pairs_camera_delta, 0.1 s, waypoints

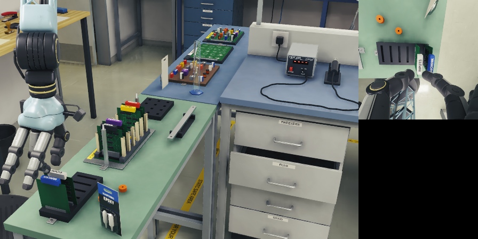R -317 103 1070, -2 92 39, -34 36 -87, 16, tips 0 -20 176, 30 125 157, 0 18 178, -30 124 157. Camera 1470, 0 -89 -46

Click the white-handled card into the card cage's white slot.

position x=+15 y=+14 z=+4 rotation rx=+0.7 ry=-0.3 rz=+0.3 thumb thumb_x=+0 thumb_y=+0 thumb_z=+0 index index_x=+0 index_y=+0 index_z=+0 middle middle_x=+0 middle_y=+0 middle_z=+0 ring ring_x=+0 ring_y=+0 ring_z=+0
